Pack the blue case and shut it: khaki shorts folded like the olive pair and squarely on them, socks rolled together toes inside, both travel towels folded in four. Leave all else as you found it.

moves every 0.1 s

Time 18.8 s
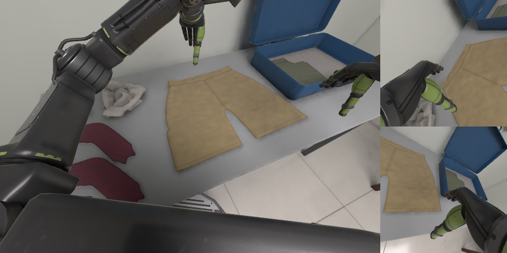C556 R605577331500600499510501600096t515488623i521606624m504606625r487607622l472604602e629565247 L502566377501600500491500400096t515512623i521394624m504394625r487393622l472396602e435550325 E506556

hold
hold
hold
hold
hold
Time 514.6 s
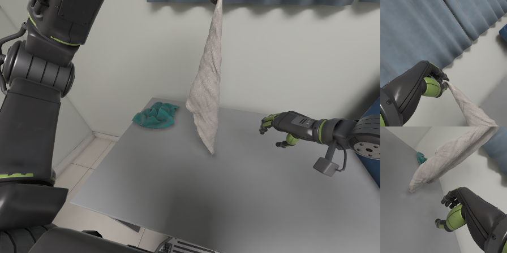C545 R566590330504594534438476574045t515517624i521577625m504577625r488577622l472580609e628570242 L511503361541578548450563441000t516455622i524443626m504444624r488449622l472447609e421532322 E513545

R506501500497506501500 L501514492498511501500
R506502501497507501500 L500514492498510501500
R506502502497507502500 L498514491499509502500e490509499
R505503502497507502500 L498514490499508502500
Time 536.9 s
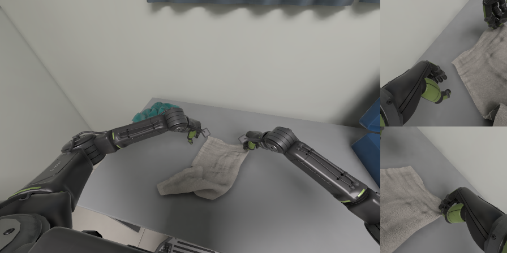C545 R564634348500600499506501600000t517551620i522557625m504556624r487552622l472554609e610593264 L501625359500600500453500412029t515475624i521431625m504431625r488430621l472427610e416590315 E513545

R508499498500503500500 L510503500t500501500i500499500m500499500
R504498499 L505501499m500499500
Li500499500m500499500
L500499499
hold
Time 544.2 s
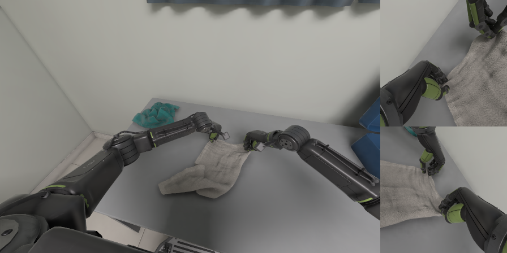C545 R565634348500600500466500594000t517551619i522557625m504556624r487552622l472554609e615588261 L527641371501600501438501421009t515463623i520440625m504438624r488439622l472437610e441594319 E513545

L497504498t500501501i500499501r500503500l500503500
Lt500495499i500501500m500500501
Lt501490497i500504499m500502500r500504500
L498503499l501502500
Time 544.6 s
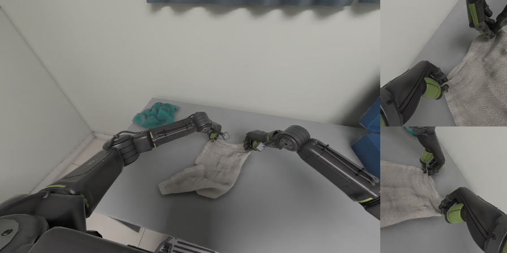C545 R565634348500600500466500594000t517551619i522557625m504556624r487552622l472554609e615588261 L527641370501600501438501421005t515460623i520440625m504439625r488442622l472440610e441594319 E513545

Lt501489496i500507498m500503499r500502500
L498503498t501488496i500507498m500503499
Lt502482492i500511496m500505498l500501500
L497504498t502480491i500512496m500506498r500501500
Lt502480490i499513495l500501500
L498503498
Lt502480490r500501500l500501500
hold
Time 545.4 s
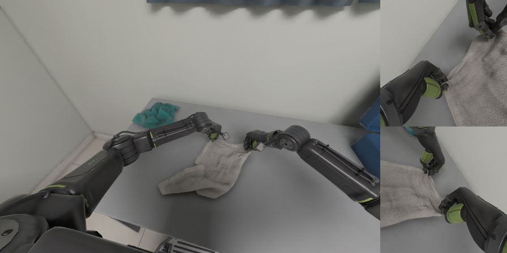C545 R565634348500600500466500594000t517551619i522557625m504556624r487552622l472554609e615588261 L527641370501600501438501421001t516458622i520441625m504441624r488445622l472442610e441594319 E513545

L498504499i500514495m501506498
Lt503479490
Ll500501500
hold
L498503498
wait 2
R499490500502500499500 L497494498501500501500
R498480501504501499500 L495484497503501500500
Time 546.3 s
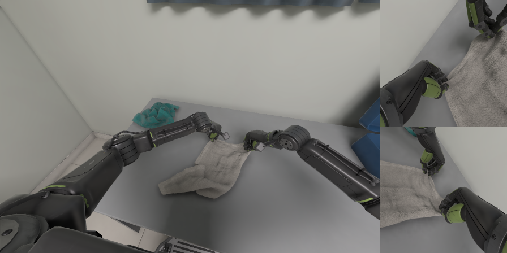C545 R565634348500600500466500594000t517551619i522557625m504556624r487552622l472554609e615588261 L527641370501600501438501421001t516457622i521441625m504441624r488445622l472443610e441594319 E513545

R498469503505501499500 L495470497505501499500r500501500
R498462503506501498500 L494460496506501499500
R499458503508501498500 L495455496506501499500
R499458503508501498500 L495455496506501499500
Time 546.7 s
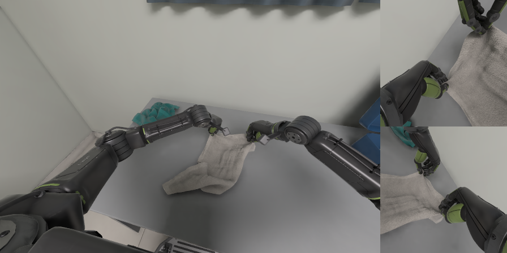C545 R564618350502599511468491594000t517551619i522557625m504556624r487552622l472554609e616584262 L524625369502600509437508423001t516457622i521441625m504441624r488446622l472443610e436590320 E513545

R499459503507500498500 L495456497507501499500
R498458503507500498500 L495456497507501499500e492483507
R497458502507501498500e503485506 L495455497507500499500e493481507
R497458502508501498500 L495456496506501499500
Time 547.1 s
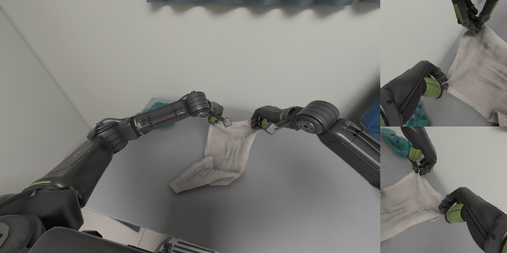C545 R564600352505598521468481593000t517551619i522557625m504556624r487552622l472554609e618578264 L523606368503598520437517425001t516457622i521441625m504441625r488446622l472443610e433583323 E513545

R498458501508501498500 L495456497506501499500
R498459501507501499500 L495457497506501499500
R497459501507500499500 L496456497507501498500
R497459500507500499500 L496456497507500498500
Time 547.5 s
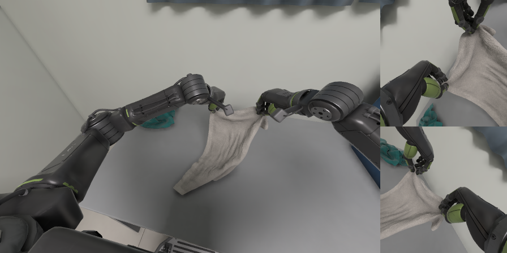C545 R564582353507594532469472591000t517551619i522557625m504556624r487552622l472554609e618572266 L521588367506595529436526428001t516457622i521441625m504442624r488446622l472443610e432576325 E513545

R497458500506501498500 L496456497507500499500
R498458500506501498500 L497456497507500499500e500477505
R498458500507500499500 L496456497507500498500i499515495
R498459500507500499500 L496457498506500498500
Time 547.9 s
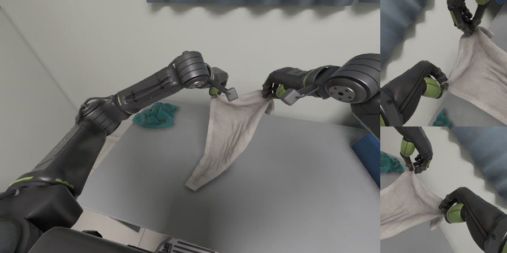C545 R563564354509591541469464588000t517551619i522557625m504555624r487552622l472554609e617566270 L520569367508592539437535431000t516457622i521441625m504442624r488446622l472443610e432566327 E513545

R498458500506500499500 L496456498506500499500l500501500
R498458500506501499500 L497456497507500499500t502479490i500515494m500506497
R497459500507501499500e496480508 L497457497507500499500
R497459500507500498500 L497456497507500498500m500506498
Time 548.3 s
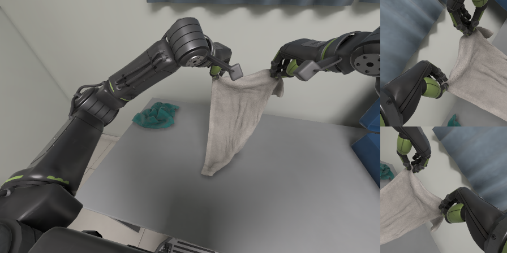C545 R563549355511587548469457585000t517551619i522557625m504555624r487552622l472554609e615558274 L519553366509588547437542434000t516457622i521441625m504442624r488446622l472444610e433557328 E513545

R498459499507500498500 L496456497507500498500
R498458499507501499500 L496456498507500498500
R497458499507501499500 L497456498507500499500t502479490r500501500e503475499
R497459499507500499500 L497457498507500499500i499516494m501506498e503474498
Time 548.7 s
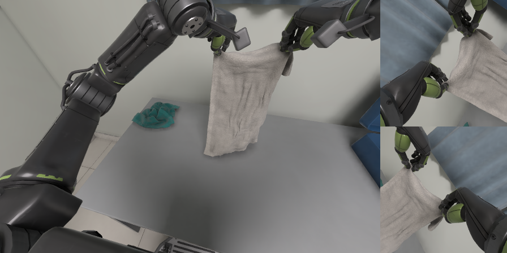C545 R562529356513581557468448580000t517551619i522557625m504555624r487552622l472554609e613550277 L518531366511582557439550439000t516456622i521441625m504443624r488446622l472444610e435548328 E513545

R497458499507500499500 L497456497507500498500
R498459499507501498500 L498457497507500498500
R497458499507501498500 L498456498507500498500m500506497l500501500
R498460499506500499500 L497457499507500498500t502479490
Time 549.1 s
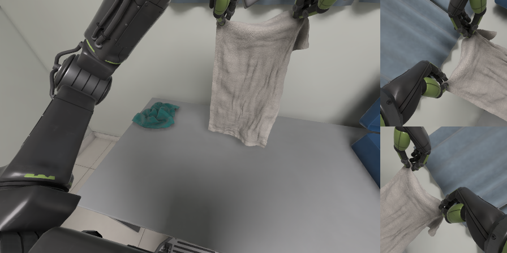C545 R561511356515574565468441574000t517551619i522557625m504555624r487552622l472554609e609542280 L517512365513575565440558445000t517456622i521441626m504443625r488447622l472445610e437538327 E513545

R498467498505500499500 L498466498506500499500
R498476498504500499500 L498475498504500499500
R498487499503500500500 L498486499t502479490
hold
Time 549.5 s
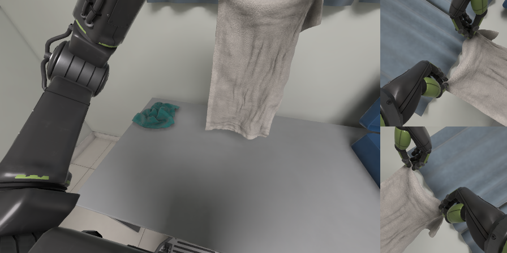C545 R561501356515571569467438571000t517551619i522557625m504555624r487552622l472554609e607537281 L517502365514571569441562448000t517456622i521440626m504443625r488447622l472445610e439532326 E513545

hold
hold
hold
hold
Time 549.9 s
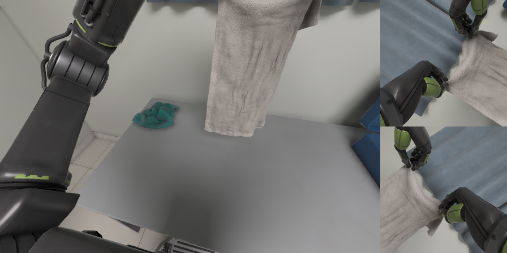C545 R561500356515570570467437571000t517551619i522557625m504555624r487552622l472554609e607537281 L517501365514571569441562448000t517456622i521440626m504443625r488447622l472445610e439532326 E513545

R499498498
L499499498
hold
R499499498
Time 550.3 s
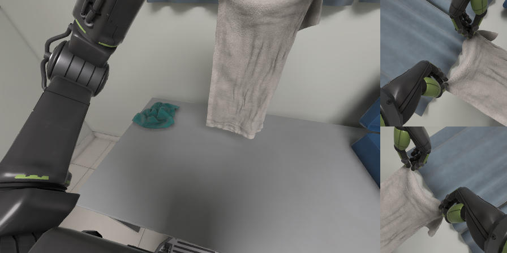C545 R561500356515570570467437571000t517551619i522557625m504555624r487552622l472554609e607537281 L517501365514571569441562448000t517456622i521440626m504443625r488447622l472445610e439532326 E513545

hold
hold
hold
hold
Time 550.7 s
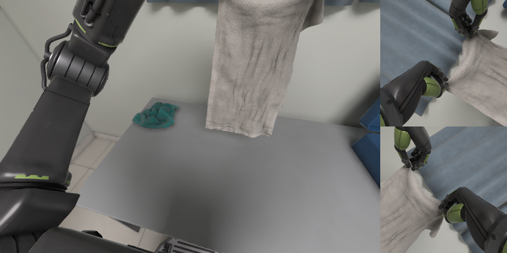C545 R561500356515570570467437571000t517551619i522557625m504555624r487552622l472554609e607537281 L517501365514571569441562448000t517456622i521440626m504443625r488447622l472445610e439532326 E513545

hold
hold
E496493
E482471
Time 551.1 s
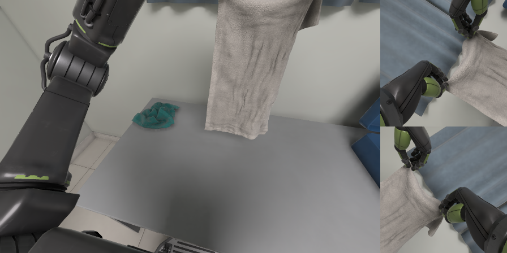C545 R561500356515570570467437571000t517551619i522557625m504555624r487552622l472554609e607537281 L516501365514571569441562448000t517456622i521440626m504443625r488447622l472445610e438532325 E512545

E462441
E445415
E440407
E449421
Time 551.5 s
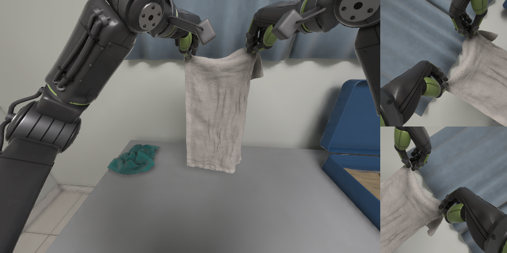C528 R536505364502570571455437563000t517551619i522557625m504555624r487552622l472554609e596542299 L491507364501571570452562438000t517456622i521440626m504443625r488447622l472445610e422537310 E501528

hold
hold
hold
hold
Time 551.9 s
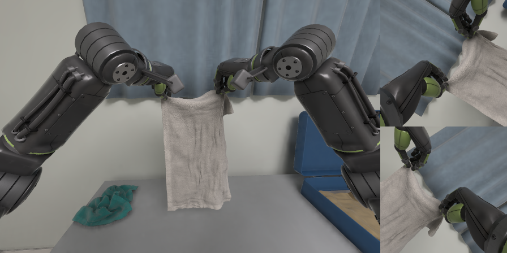C518 R522509366494570571448437558000t517551619i522557625m504555624r487552622l472554609e588545308 L477510362493571570459562433000t517456622i521440626m504443625r488447622l472445610e414541301 E495518

hold
hold
hold
hold
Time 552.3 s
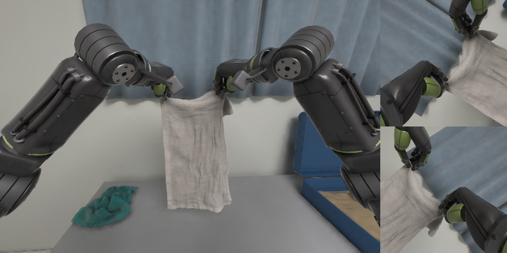C518 R522509366494570571448437558000t517551619i522557625m504555624r487552622l472554609e588545308 L477510362493571570459562433000t517456622i521440626m504443625r488447622l472445610e414541301 E495518

hold
hold
hold
hold
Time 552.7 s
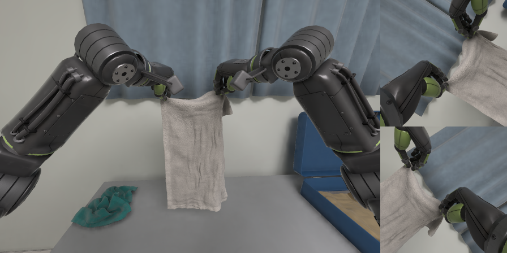C518 R522509366494570571448437558000t517551619i522557625m504555624r487552622l472554609e588545308 L477510362493571570459562433000t517456622i521440626m504443625r488447622l472445610e414541301 E495518

hold
hold
hold
hold
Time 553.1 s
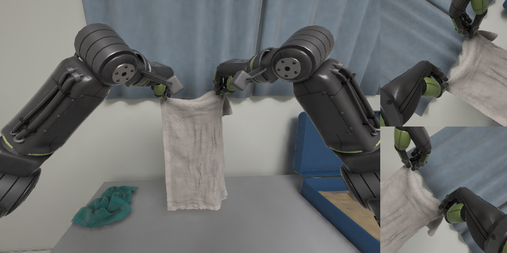C518 R522509366494570571448437558000t517551619i522557625m504555624r487552622l472554609e588545308 L477510362493571570459562433000t517456622i521440626m504443625r488447622l472445610e414541301 E495518

hold
hold
hold
hold
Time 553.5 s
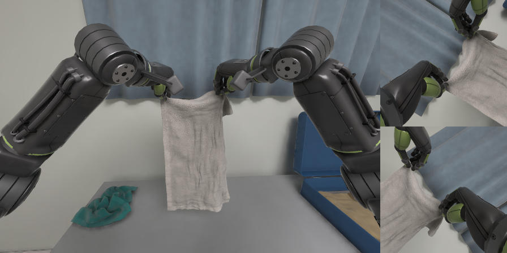C518 R522509366494570571448437558000t517551619i522557625m504555624r487552622l472554609e588545308 L477510362493571570459562433000t517456622i521440626m504443625r488447622l472445610e414541301 E495518

hold
hold
hold
hold
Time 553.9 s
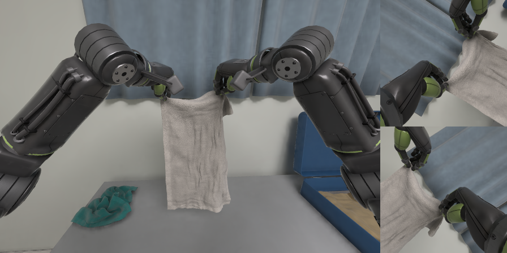C518 R522509366494570571448437558000t517551619i522557625m504555624r487552622l472554609e588545308 L477510362493571570459562433000t517456622i521440626m504443625r488447622l472445610e414541301 E495518

hold
hold
hold
hold
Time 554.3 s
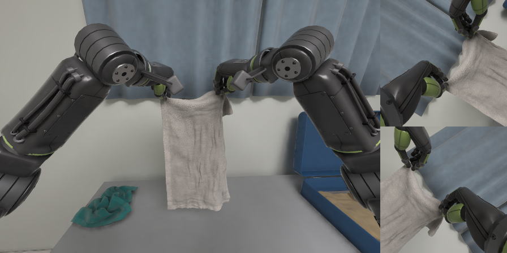C518 R522509366494570571448437558000t517551619i522557625m504555624r487552622l472554609e588545308 L477510362493571570459562433000t517456622i521440626m504443625r488447622l472445610e414541301 E495518

hold
hold
hold
hold
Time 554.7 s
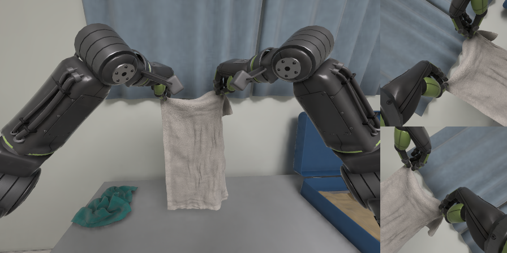C518 R522509366494570571448437558000t517551619i522557625m504555624r487552622l472554609e588545308 L477510362493571570459562433000t517456622i521440626m504443625r488447622l472445610e414541301 E495518

hold
hold
hold
hold
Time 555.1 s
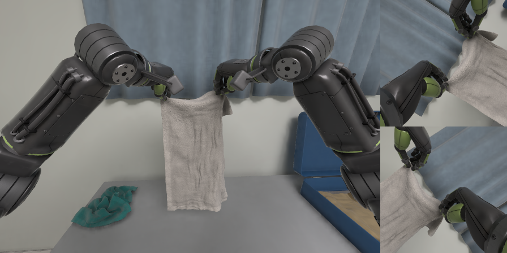C518 R522509366494570571448437558000t517551619i522557625m504555624r487552622l472554609e588545308 L477510362493571570459562433000t517456622i521440626m504443625r488447622l472445610e414541301 E495518

hold
hold
hold
hold
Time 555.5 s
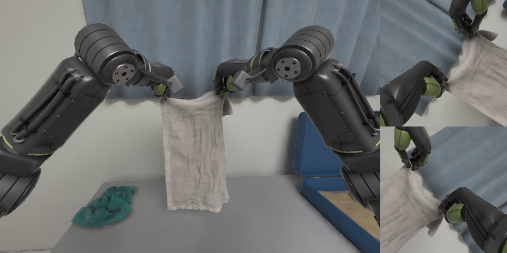C518 R522509366494570571448437558000t517551619i522557625m504555624r487552622l472554609e588545308 L477510362493571570459562433000t517456622i521440626m504443625r488447622l472445610e414541301 E495518

hold
hold
hold
hold
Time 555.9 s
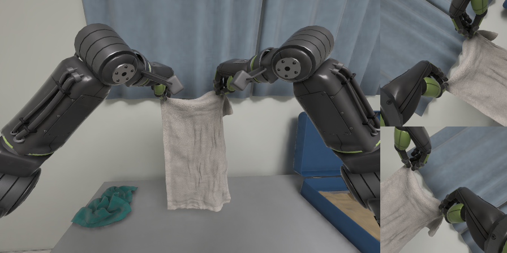C518 R522509366494570571448437558000t517551619i522557625m504555624r487552622l472554609e588545308 L477510362493571570459562433000t517456622i521440626m504443625r488447622l472445610e414541301 E495518

hold
hold
hold
hold
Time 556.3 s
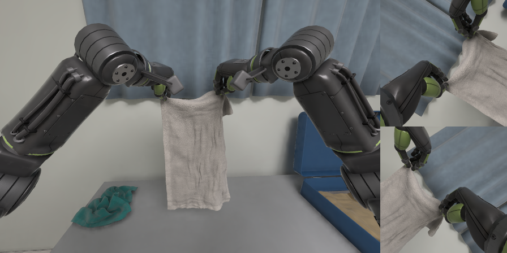C518 R522509366494570571448437558000t517551619i522557625m504555624r487552622l472554609e588545308 L477510362493571570459562433000t517456622i521440626m504443625r488447622l472445610e414541301 E495518

hold
hold
hold
hold
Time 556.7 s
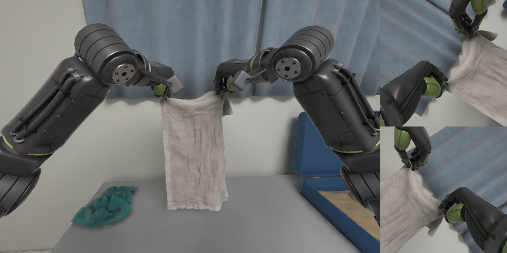C518 R522509366494570571448437558000t517551619i522557625m504555624r487552622l472554609e588545308 L477510362493571570459562433000t517456622i521440626m504443625r488447622l472445610e414541301 E495518

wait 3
R499499499 L499499499
R498499500 L498499500 B499500500
R497499502 L497499502 B497499500
R497498503 L497499503 B495498500
